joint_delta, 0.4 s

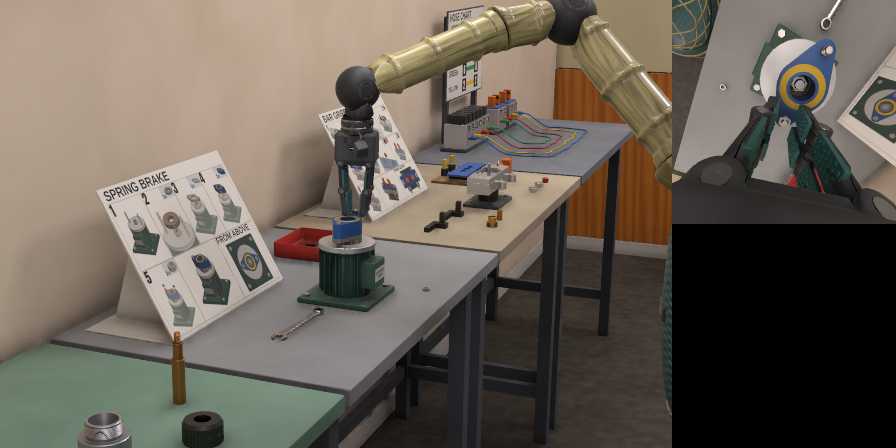R joints 143 27 36 93 -43 -71 126, 778 -193 179, 1 0 -100, 100 -1 1, 22. Torso joints 490. Camera 413 1890 680, 19 -95 -25, -98 -19 0

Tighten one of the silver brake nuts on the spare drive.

R470531557499450467245499
